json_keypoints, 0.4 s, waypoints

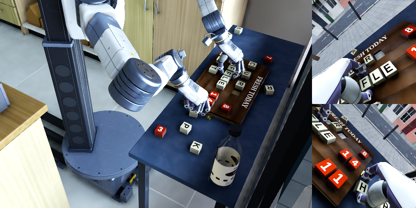R 407 -275 782, 0 0 -100, 95 -30 0, 26, tips 15 26 124, 24 67 126, 6 67 125, -9 40 64, -21 40 57. L 558 -69 794, -1 0 -100, -88 47 1, 35, tips 15 -23 124, 24 -72 125, 7 -73 125, -10 -42 57, -22 -42 52. Base. Camera 257 -1086 1588, 1 72 -69, 100 1 3
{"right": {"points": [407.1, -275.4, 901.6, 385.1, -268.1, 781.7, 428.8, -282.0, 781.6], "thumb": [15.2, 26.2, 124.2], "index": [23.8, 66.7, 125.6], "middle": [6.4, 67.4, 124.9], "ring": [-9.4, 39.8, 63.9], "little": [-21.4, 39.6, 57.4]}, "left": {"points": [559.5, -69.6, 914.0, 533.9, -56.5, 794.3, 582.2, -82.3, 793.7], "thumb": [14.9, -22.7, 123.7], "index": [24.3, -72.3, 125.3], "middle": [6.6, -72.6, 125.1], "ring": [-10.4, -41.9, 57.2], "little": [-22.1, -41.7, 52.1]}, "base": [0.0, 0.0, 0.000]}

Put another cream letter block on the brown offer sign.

{"right": {"points": [406.9, -274.4, 922.9, 392.0, -269.4, 802.9, 421.4, -278.7, 802.9], "thumb": [17.1, 42.4, 119.9], "index": [22.8, 56.7, 123.6], "middle": [6.4, 59.4, 122.9], "ring": [-9.4, 39.8, 59.3], "little": [-20.9, 39.6, 54.6]}, "left": {"points": [560.6, -69.2, 929.7, 533.8, -55.5, 810.1, 584.4, -82.6, 809.4], "thumb": [14.9, -20.7, 124.7], "index": [23.3, -73.2, 125.3], "middle": [6.6, -73.6, 125.0], "ring": [-10.3, -40.7, 65.9], "little": [-20.8, -38.3, 58.6]}}
